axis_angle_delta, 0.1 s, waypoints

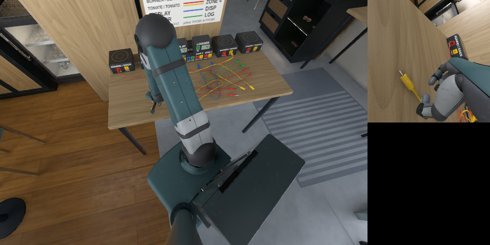R 524 -96 832, 6 -30 -95, 98 19 0, 13, tips 17 27 106, 17 67 107, 6 44 75. Base. Head -41 62. Camera -12 130 1579, 35 -31 -88, -66 -75 0

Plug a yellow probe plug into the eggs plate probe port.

position: -0.5 1.4 -0.7; rotation: 0.98 0.04 0.21 0.1; gripper: 1.3; thumb: 0.0 0.0 0.0; index: 0.0 -0.1 0.0; middle: -0.1 0.0 0.1
base: 0.0 0.0 0.0
head: 0.1 0.0
